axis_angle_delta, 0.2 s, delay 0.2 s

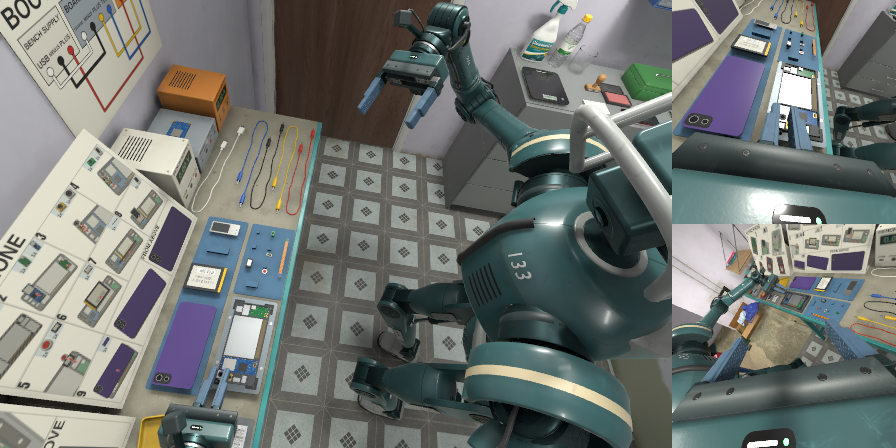R 395 -154 338, 17 86 -48, 82 -39 -41, 110. L 483 342 46, 26 -84 -47, -96 -29 0, 12. Base. Camera 339 368 750, 10 -52 -85, -91 -39 14

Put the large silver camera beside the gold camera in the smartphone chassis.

right position: 0.0 0.0 0.0
left position: -0.1 0.2 -0.6; rotation: -0.90 -0.23 -0.38 1.3; gripper: 1.0
